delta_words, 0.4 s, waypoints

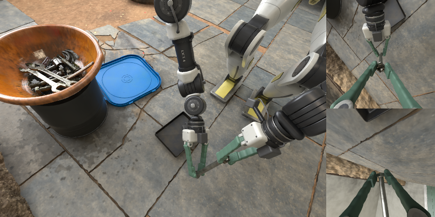R 178 632 137, 6 53 -84, 91 33 27, 23. L 230 478 147, -32 94 -8, 95 32 -2, 23. Camera 747, 7 83 55, 100 -8 0

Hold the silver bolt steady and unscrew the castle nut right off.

R left 1 tipaway 0 close 22 L up 2 away 1 tipaway 6 ccw 20 tipleft 2 close 22
